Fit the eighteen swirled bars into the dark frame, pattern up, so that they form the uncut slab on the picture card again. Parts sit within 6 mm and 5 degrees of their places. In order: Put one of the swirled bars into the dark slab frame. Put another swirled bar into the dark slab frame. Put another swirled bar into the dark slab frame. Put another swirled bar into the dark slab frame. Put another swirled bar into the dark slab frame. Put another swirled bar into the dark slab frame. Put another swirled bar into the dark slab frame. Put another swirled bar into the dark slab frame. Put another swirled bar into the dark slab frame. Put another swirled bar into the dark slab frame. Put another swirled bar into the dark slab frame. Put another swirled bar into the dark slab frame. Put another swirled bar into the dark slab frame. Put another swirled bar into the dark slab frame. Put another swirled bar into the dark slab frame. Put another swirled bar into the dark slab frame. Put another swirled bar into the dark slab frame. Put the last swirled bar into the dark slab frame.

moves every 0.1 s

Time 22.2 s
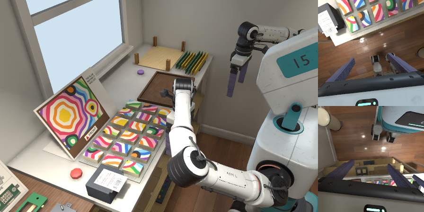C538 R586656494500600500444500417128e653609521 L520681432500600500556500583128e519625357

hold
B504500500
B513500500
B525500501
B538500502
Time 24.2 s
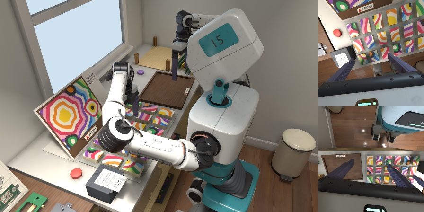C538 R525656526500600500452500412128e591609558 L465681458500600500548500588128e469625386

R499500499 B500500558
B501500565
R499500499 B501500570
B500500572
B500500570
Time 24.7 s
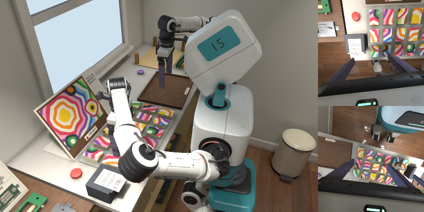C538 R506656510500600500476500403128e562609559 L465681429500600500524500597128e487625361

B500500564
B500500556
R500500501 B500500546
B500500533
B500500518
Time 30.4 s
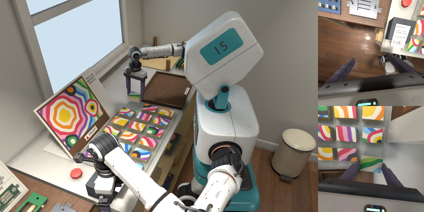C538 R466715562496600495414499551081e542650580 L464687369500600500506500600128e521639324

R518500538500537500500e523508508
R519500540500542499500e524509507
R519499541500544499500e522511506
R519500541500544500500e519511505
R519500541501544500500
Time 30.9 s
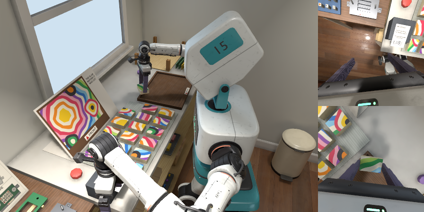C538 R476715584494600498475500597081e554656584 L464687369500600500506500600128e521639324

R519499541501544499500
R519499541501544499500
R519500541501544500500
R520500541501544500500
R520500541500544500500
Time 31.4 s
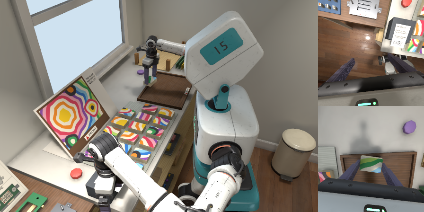C538 R486715607495600503556500583081e561660585 L464687369500600500506500600128e521639324

R520500541500544500500
R520500541501544499500
R520499541501544499500
R519499540501543500500
R517500537501539500500
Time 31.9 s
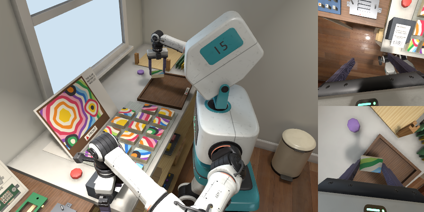C538 R497715630499600505599500513081e559660585 L464687369500600500506500600128e521639324

R515500533501533500500
R513501527501525500500
R510502522501518500500
R506502515501510499500
R503501509501504499500
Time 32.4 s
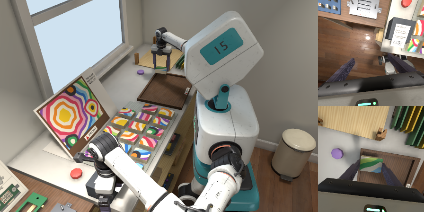C538 R503716644502600505595500470081e551657583 L464687369500600500506500600128e521639324

hold
R501500501
hold
hold
R500507501500501501500
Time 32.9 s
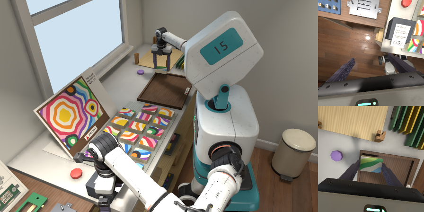C538 R504716645502600506595500469081e550657583 L464687369500600500506500600128e521639324

R500514502
R500516502
R500515501
R500512501
R500509501
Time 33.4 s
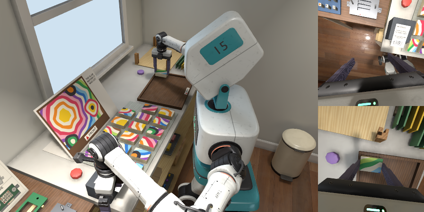C538 R504724646502600506595500468081e550659584 L464687369500600500506500600128e521639324

R499507501
R498505502
hold
R500501501500500500513
hold
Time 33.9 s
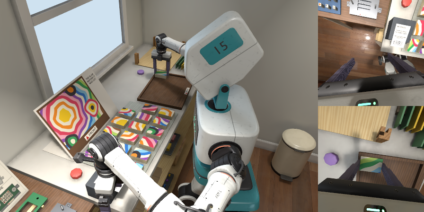C538 R504726646502600505595500468081e549660583 L464687369500600500506500600128e521639324

hold
hold
hold
hold
hold
hold
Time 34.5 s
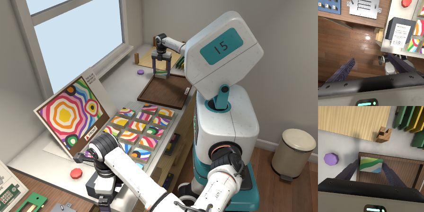C538 R504726646501600505595500468094e549660583 L464687369500600500506500600128e521639324

R500495500
R500490499
R499485497
R499482493
R497484483500496500500
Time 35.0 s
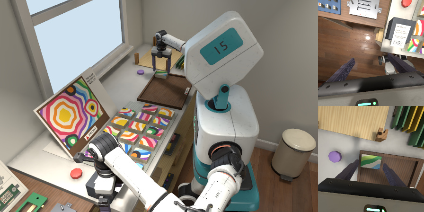C538 R503719644501600505595500469094e550658583 L464687369500600500506500600128e521639324

R496488472499491500500
R495494461499485500500
R493498451499480500500
R492500443499474500500
R491500439498471499500
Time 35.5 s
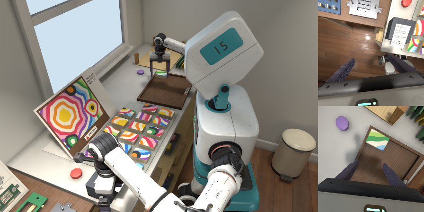C538 R500717619499600506600501505094e566665585 L464687369500600500506500600128e521639324

R492501437498469499500e512512499
R491501436498469500500e508510499
R492501437498469499500e503504499
R491500436498469499500e497497499
R491501436498469499500
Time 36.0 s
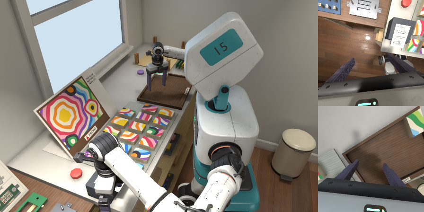C538 R495717585497600505581499559094e570668585 L464687369500600500506500600128e521640324

R491501437497469499500
R491501437497469499500
R491501436498469499500e478482499
R491501436499469499500e474476498
R491501436498469499500e469474496
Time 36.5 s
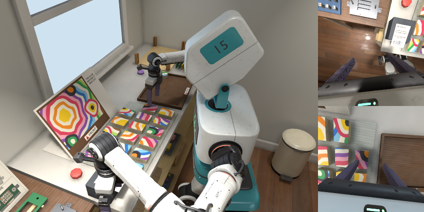C538 R491717550497600502535499594094e560660585 L464687369500600500506500600128e521639324

R492501437498469499500e463471491
R492500437499469499500e458471487
R491500436499469499500e454471483 L500499500
R491501436498469498500e451473477
R491501436498469499500e451477472
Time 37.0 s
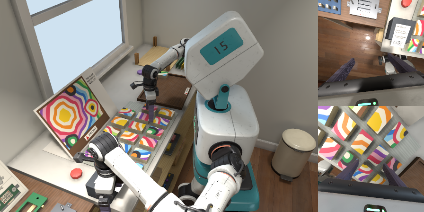C538 R487717517499600501477499597094e537644576 L464687369500600500506500600128e521639324

R491501436499469499500e450480466
R492500436499469499500e451483461
R491500435498469499500e454488457
R491501436498469499500e457492453
R491501437499470499500
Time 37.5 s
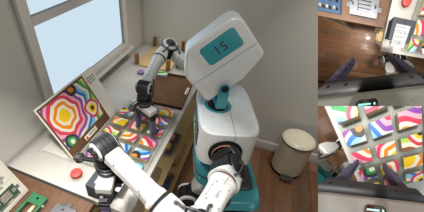C538 R483717483500600501427499569094e511635554 L464687369500600500506500600128e521639324

R492501440499472500500
R493503446499476500500
R494505456499482500500
R495505465499487500500
R496505475499493500500
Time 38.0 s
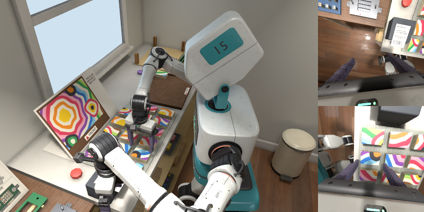C538 R480719459500600501408499539094e497636531 L464687369500600500506500600128e521639324

R498505485499497500500
R499503493
hold
hold
hold
R500506499499499500500
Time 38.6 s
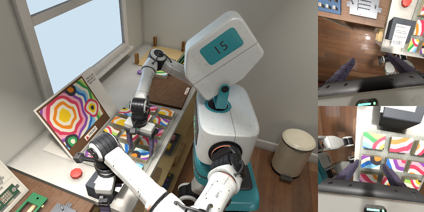C538 R479720456500600501407499538094e496637528 L464687369500600500506500600128e521639324

R500512498499499499500
R500513499
R500511500
R500508500
R500506500500500500460
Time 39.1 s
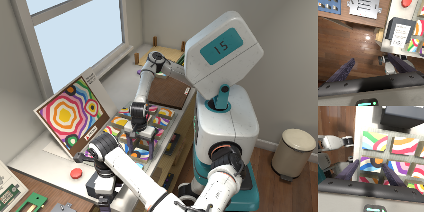C538 R479725456501600500407501537094e495641528 L464687369500600500506500600128e521639324

R500503500500500500460
R500501500500500500460
hold
R500500500500500500460
R500500500500500500490
R500500500500500500490
R500500500500500500490
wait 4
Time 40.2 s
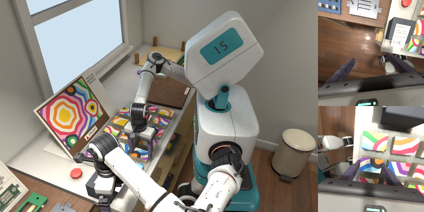C538 R479726456501600500407501537081e494641527 L464687369500600500506500600128e521639324

R500494500e502495500
R500488501e504491501
R500481503
R501477506
R502479516
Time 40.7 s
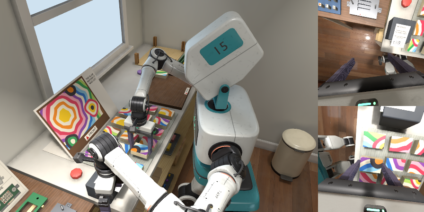C538 R480718458500600500407501537081e497637529 L464687369500600500506500600128e521639324

R504485528500499500500
R505492540
R506497549
R507499556e528504547
R507500560e534506548
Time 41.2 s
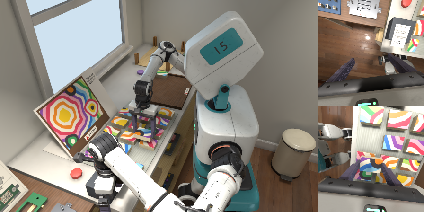C538 R482715483500600499407500536081e508637551 L464687369500600500506500600128e521639324

R508500562501499500500e539510547
R508500562e542514543
R508500562e544517538
R508499562e545519533
R508499562501499499500e545520528
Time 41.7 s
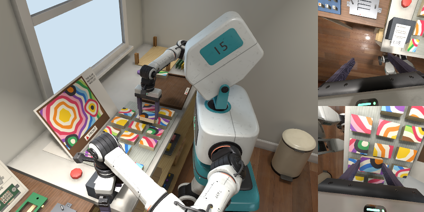C538 R486715517500600499406500535081e532646575 L464687369500600500506500600128e521640324

R507500562e544522523
R507500562e543521518
R508500562
R507500563
R507499563502499500500
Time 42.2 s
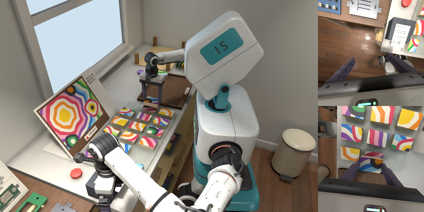C538 R490715551500600499406501534081e555658584 L464687369500600500506500600128e521639324

R507499563
R507499563
R507499563
R507500563501499500500
R507500563
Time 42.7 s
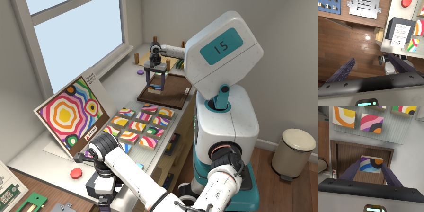C538 R494715585500600499405500532081e567665585 L464687369500600500506500600128e521639324

R507499563
R507499563
R507499562
R506499558
R505500551502499500500
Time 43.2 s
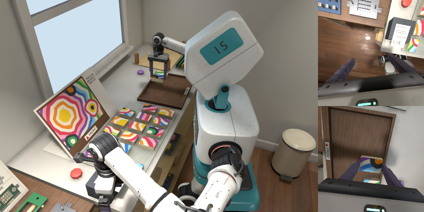C538 R498715617500600499405500532081e565664585 L464687369500600500506500600128e521639324

R503501543
R502501534
R501501523e487491498
R500500514
R499499507
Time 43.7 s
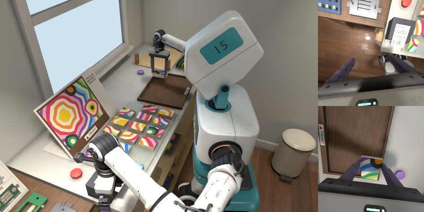C538 R499716631500600500405500531081e558660585 L464687369500600500506500600128e521639324

hold
hold
hold
R499506500
R499513500499500500500
R500516501
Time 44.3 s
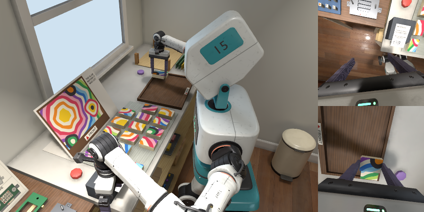C538 R499719631500600500405500531081e558660585 L464687369500600500506500600128e521639324

R500515501
R500513501
R499510501
R499506502
R499504502
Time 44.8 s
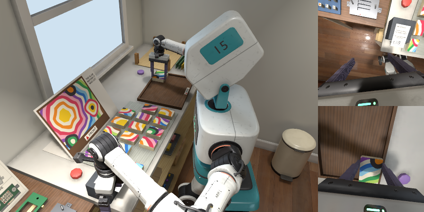C538 R499726632500600499405500531081e557661585 L464687369500600500506500600128e521639324

R499502501
R499501500500500500513
R499501500
hold
hold
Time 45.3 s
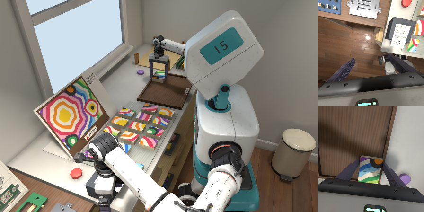C538 R499726632500600499405500532094e556661585 L464687369500600500506500600128e521639324

hold
hold
R500495500
R500490500
R500486497
R499484493
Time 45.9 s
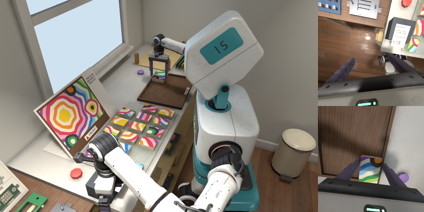C538 R499723632500600499405500531094e557661585 L464687369500600500506500600128e521639324

R498485485
R496488475
R495494463
R493498454500501500500
R492499448
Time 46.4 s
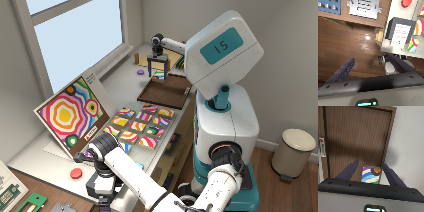C538 R496717616500600501405499532094e564663585 L464687369500600500506500600128e521639324

R492500444
R492501442
R491501441499501499500
R491500441
R491500442
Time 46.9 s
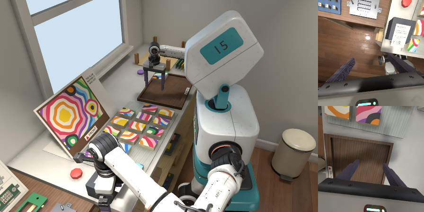C538 R492717585500600501406500533094e566664585 L464687369500600500506500600128e521639324

R491501442
R491501442
R492501446499501500500e481488498 Le501500500
R493502451e480485497
R494502461
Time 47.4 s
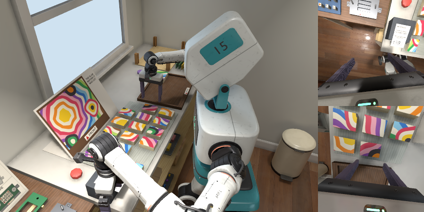C538 R488718555500600502406500534094e556659584 L464687369500600500506500600128e521639324

R495504469
R496504478
R498503487
R499502494
hold
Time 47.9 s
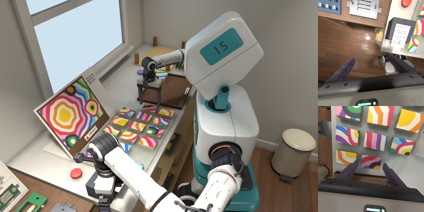C538 R487719545500600501406500534094e550656583 L464687369500600500506500600128e521639324

hold
hold
R500506501
R499512501499500501500
R499514501
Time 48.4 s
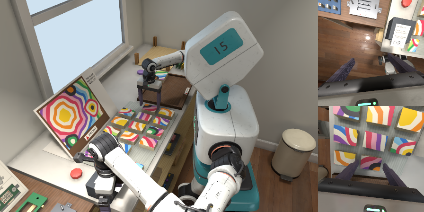C538 R486723545500600500406500534094e551657583 L464687369500600500506500600128e521639324

R501512500
R501509499
R500506500500500500460
R500503500500501500460
R500501500500500500460
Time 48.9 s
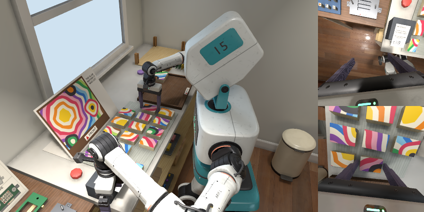C538 R486726545500600500406500535084e551658584 L464687369500600500506500600128e521639324

hold
R500500500500500500490
R499500500500500500490
R499500500500500500490
R500500500
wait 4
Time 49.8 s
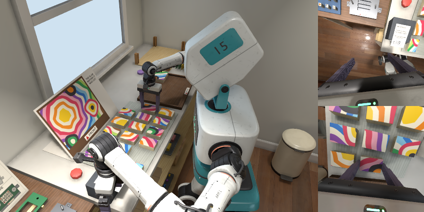C538 R486726545500600500406500534081e551658584 L464687369500600500506500600128e521639324

R500494500
R500488501
R500481503
R501477506
R502479515
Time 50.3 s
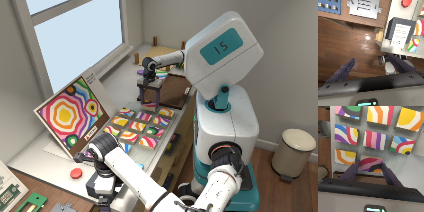C538 R486719546499600500406500534081e552657584 L464687369500600500506500600128e521639324

R503485525
R505492536
R506497545
R506499552
R507499555501499499500
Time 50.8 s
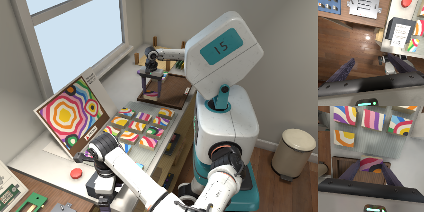C538 R489715567500600499406500534081e561662585 L464687369500600500506500600128e521639324

R508500556
R507500556
R507500557
R507500556501499500500
R506500552
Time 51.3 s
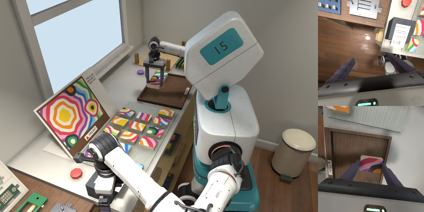C538 R493715598500600499405501533081e565664585 L464687369500600500506500600128e521639324

R506501547
R504501538
R502501530
R501502521
R501502513
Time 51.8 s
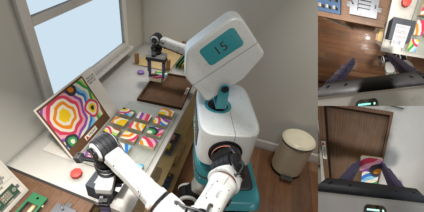C538 R495716617500600499405501532081e561662585 L464687369500600500506500600128e521639324

hold
hold
R500499500
hold
R500501500
R499507500500499500500
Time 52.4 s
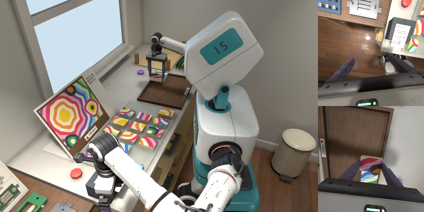C538 R495716619500600500405500532081e561662585 L464687369500600500506500600128e521639324

R499513499
R500516499
R500515500500500501500
R500513501
R500510501
